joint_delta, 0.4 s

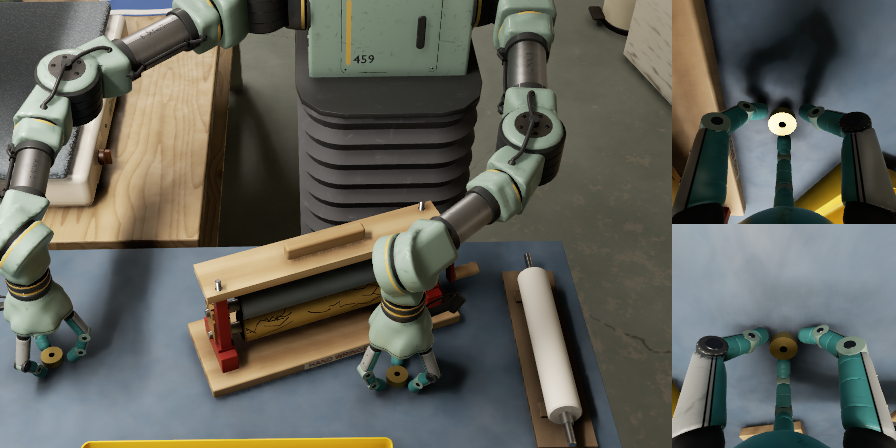R joints 89 54 -103 54 -110 93 -4, 556 -530 17, 0 0 -100, -91 42 0, 40, tips 0 -29 146, 24 13 146, -25 14 146. L joints 84 -1 -92 49 -125 102 73, 608 -18 17, 0 0 -100, 57 82 0, 41, tips 0 28 146, 25 -15 146, -24 -14 146. Torso joints 398. Base. Camera 1487 -144 1148, -73 3 -68, 3 100 1

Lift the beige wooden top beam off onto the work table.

R530507492520490527498505t500495500i505503501m496503500 L520506501515505520506505t500505501i503498500m496498500 B500500500
